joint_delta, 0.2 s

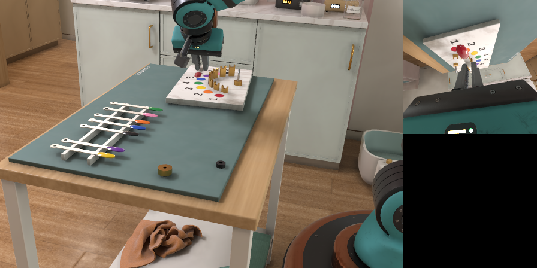R joints -3 -6 124 -46 65 106, 572 -120 840, 9 -64 -76, 99 14 0, 9. Camera 254 881 1138, 27 -87 -42, -95 -31 4

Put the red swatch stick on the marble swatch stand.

R553512490511542553497
